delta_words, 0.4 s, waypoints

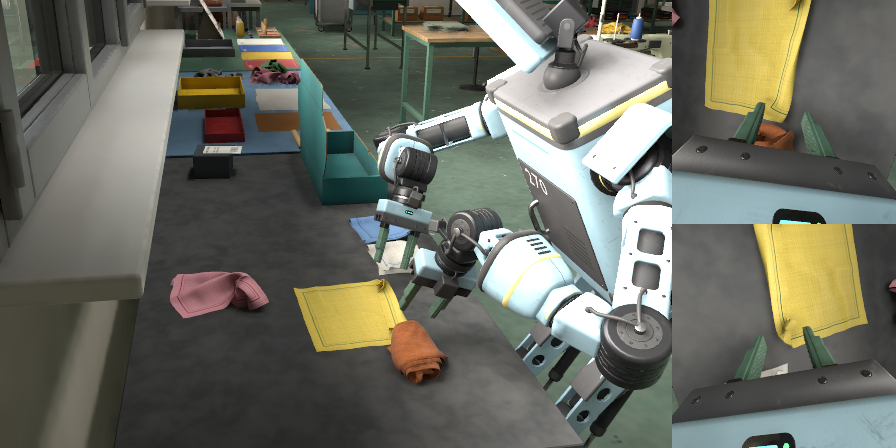R 129 647 1313, -24 88 -40, -92 -34 -18, 52. L 167 647 1119, -36 89 28, 93 33 14, 52. Base. Camera 710, 1 40 92, 100 -2 0

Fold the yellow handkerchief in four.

R left 105 up 23 near 5 tipaway 23 cw 4 tipright 15 L left 106 up 21 near 3 tipnear 16 ccw 4 tipright 22 B500500500
